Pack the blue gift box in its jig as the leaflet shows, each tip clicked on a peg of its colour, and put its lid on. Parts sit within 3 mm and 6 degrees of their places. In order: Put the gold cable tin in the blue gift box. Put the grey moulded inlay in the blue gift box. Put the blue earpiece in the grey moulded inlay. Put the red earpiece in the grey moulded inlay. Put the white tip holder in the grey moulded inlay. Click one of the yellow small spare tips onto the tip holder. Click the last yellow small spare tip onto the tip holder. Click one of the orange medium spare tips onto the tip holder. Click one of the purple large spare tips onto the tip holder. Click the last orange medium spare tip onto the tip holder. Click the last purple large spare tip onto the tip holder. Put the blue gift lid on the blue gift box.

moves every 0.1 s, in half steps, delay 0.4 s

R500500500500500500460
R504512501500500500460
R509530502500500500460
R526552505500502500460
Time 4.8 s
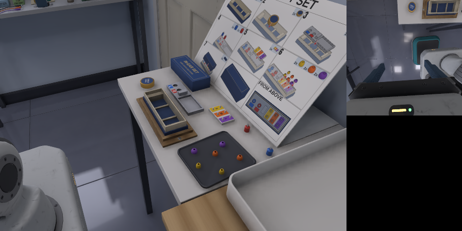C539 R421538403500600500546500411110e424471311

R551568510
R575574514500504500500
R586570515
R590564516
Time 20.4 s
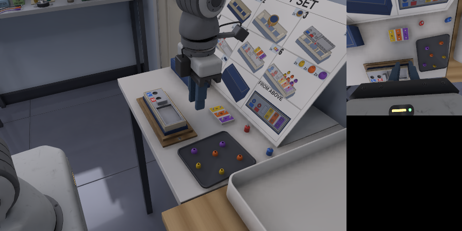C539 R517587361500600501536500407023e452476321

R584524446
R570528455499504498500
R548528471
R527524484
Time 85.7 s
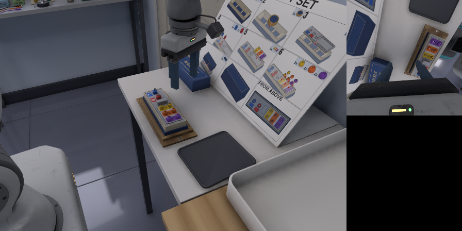C539 R504586395501600499430500428065e453480337

R511524568502528499500
R508522541502520499500
R504516520502514499500
hold
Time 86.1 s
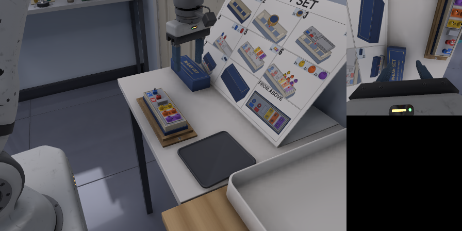C539 R507588417501600499415500448065e459490352

hold
R500500500
R500500500
R500502500
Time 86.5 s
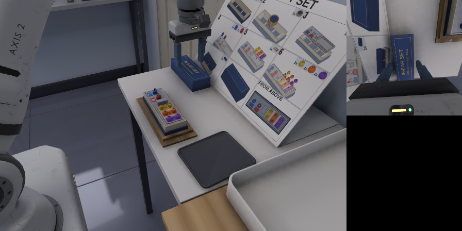C539 R509592425501600500408501460065e461493356

R500510500
R499522498
R499528498
R499526498
R500518500
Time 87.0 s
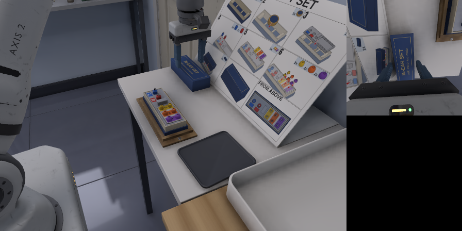C539 R509593425501600500408501460065e461494356

R500512500
hold
hold
R500500500500500500497
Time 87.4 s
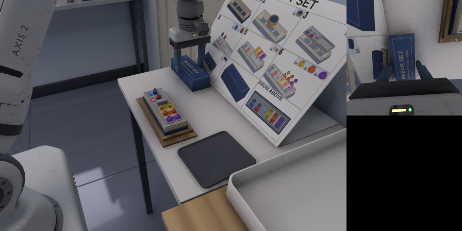C539 R509598425501600500408501460065e462495358

hold
hold
R500498500500500500497
hold
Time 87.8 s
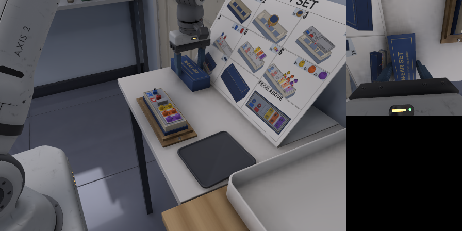C539 R509599425501600500408501460065e462495358

R500498500500500500497
hold
hold
hold
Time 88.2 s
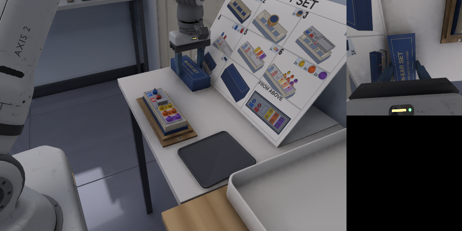C539 R509599425501600500408501460058e462495358

hold
R496480495
R494458485
R484442459
R472440433
R464446411
R461458401
